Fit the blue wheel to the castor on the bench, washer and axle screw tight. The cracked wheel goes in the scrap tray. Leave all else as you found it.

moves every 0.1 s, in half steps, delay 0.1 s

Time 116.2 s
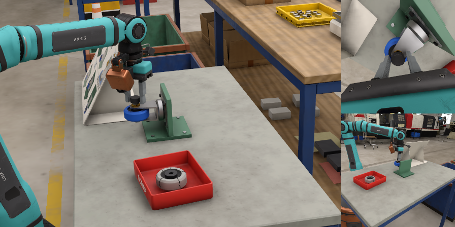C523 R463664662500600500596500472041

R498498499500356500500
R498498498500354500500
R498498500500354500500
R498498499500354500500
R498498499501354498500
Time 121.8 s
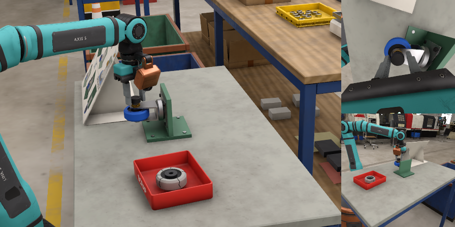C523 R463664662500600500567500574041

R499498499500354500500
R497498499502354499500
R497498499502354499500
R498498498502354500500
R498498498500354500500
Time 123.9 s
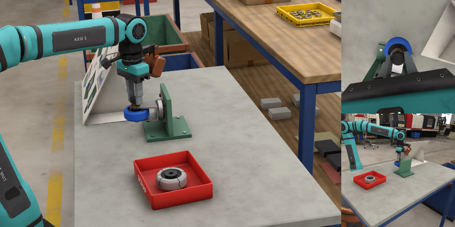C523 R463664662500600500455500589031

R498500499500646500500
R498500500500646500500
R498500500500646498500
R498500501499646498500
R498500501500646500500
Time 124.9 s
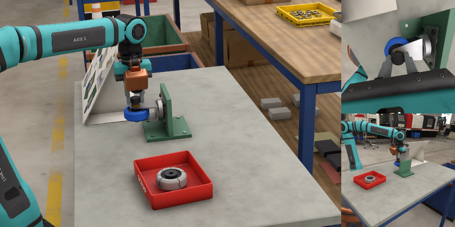C523 R463665662500600500600500497031

R500500502500600500500
R501500502500556500500
hold
hold
hold
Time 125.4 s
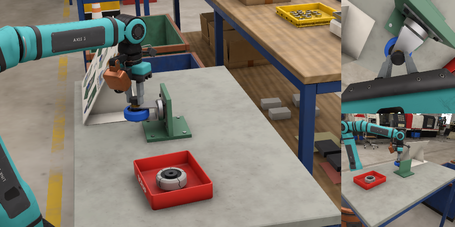C523 R463665662500600500584500446031

hold
R501498502500500500510
hold
hold
hold
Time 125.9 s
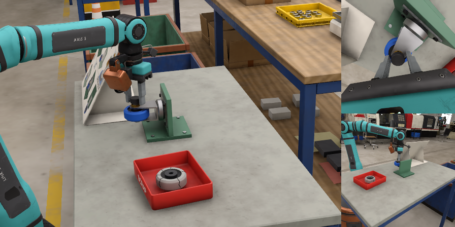C523 R463665662500600500584500445041

R496498498500474500500
R497498499500430500500
R497498499500388500500
R497498499500364500500
R498498499500356500500
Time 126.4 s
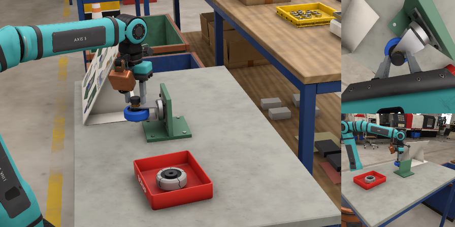C523 R463665662500600500598500481041

R498498498500354498500
R498498500500354498500
R498498499501354498500
R498498499500354500500
R499498499500354500500
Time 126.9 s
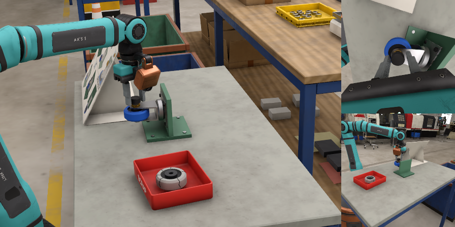C523 R463665662500600500567500574041

R499498498500354500500
R497498499500354500500
R498498498500354500500
R498498500502354500500
R498498500502354500500
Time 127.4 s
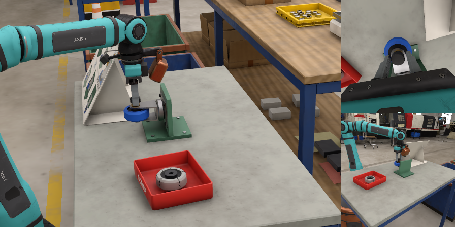C523 R463665662500600500471500596041

R498498499502354501500
R498498499500378500500
R499498499500422500500
hold
hold
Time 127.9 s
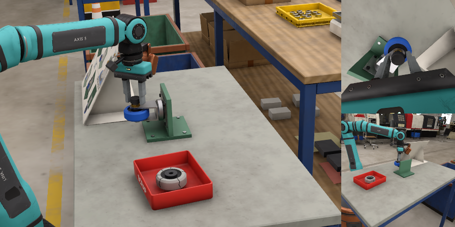C523 R463665662500600500409500542041

R497498499500500500460
hold
hold
hold
R499498498500522500500
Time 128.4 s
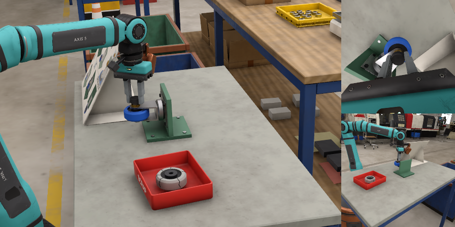C523 R463665662500600500409500541031

R499498498500564500500
R499500498500604500500
R499500498500628500500
R499500498500636500500
R498500499500638500500
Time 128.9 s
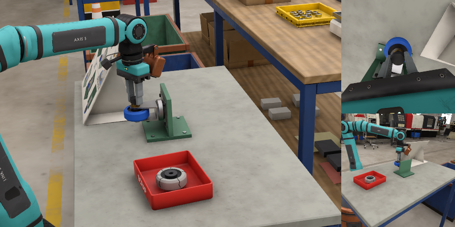C523 R463665662500600500452500588031

R498500499500638500500
R498500499500638500500
R498500500500638500500
R498500500500638500500
R498500501500638500500
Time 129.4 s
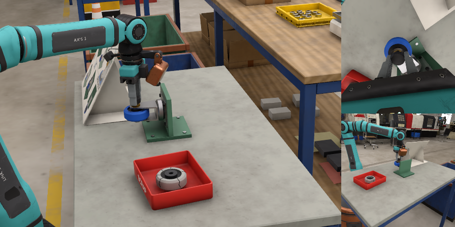C523 R463665662500600500545500589031

R498500501500638500500
R498500501500630500500
R499500502500614500500
R499500502500600500500
R499500502500592500500
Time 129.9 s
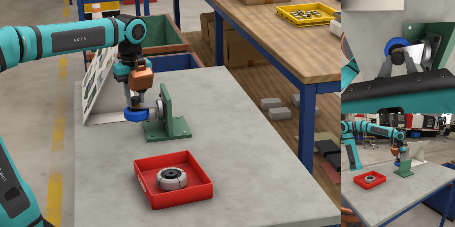C523 R463665662500600500598500518031

R500498500500590500500
R500498500500588500500
R500498500500588500500
R500498500500590500500
R500498500500574500500
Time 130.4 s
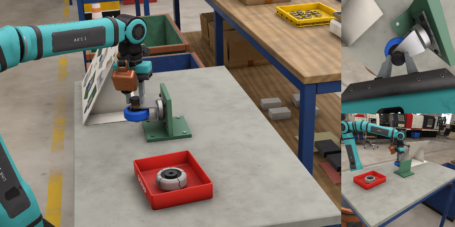C523 R463665662500600500594500465032

R499498498500548500500
R499498498500524500500
hold
hold
hold
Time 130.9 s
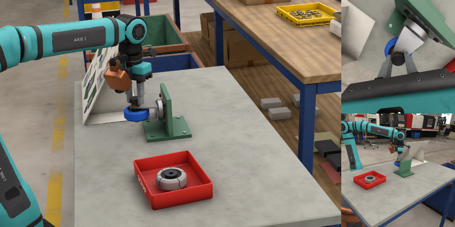C523 R463665662500600500584500446031

R499498498500502500510
hold
hold
R497498499
R497498499500492500500
R497498499500454500500
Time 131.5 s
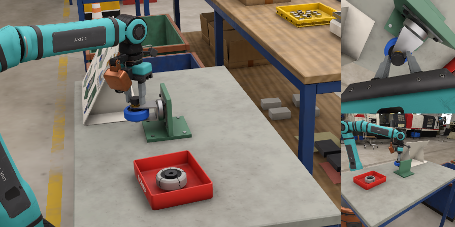C523 R463665662500600500584500446041

R497498499500410500500
R497498499500376500500
R498498501500368500500
R500498500500402498500
R500498500500444498500
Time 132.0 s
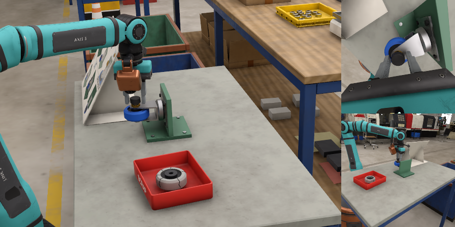C523 R463665662499600500600501509041

R498498498
R498498498500496500460
hold
R498498500
hold
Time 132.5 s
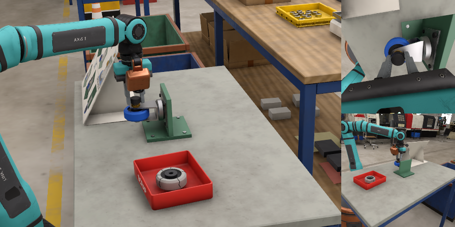C523 R463665662500600500597500524031

R500498500500504500500
R500498500500522500500
R500498500500546500500
R500498500500566498500
R500498500500576498500
R500498500502576498500
